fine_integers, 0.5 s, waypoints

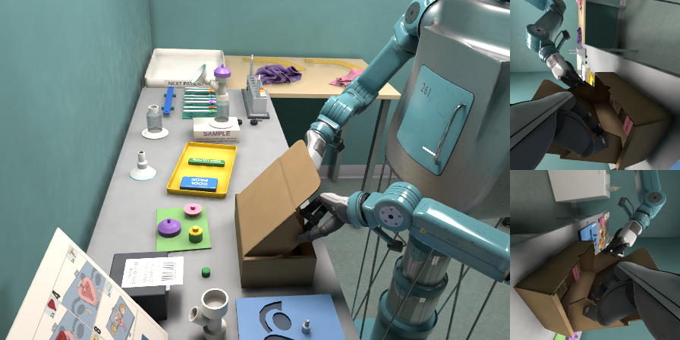R 420 -60 135, 72 -7 -69, 15 99 7, 0, tips 15 33 124, 18 46 124, 7 45 63. L 433 124 132, 72 -6 -69, 3 100 -6, 0, tips 16 -30 124, 20 -43 123, 6 -45 62. Base. Camera 681 766 684, -19 -84 -52, -98 18 6
42038,-5961,13453,2144,23291,-5,0,1519,3259,12431,1799,4585,12391,678,4489,6276,43286,12445,13240,13,23336,-846,0,1584,-2955,12449,1971,-4253,12269,636,-4511,6241,0,0,0

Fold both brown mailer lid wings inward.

41020,-5867,10284,1894,20994,-59,0,1564,4241,12160,1876,4050,12165,679,4460,6335,42249,12454,10046,90,21093,-1046,0,1779,-4153,12149,1945,-3594,12022,639,-4487,6258,2,-21,-1
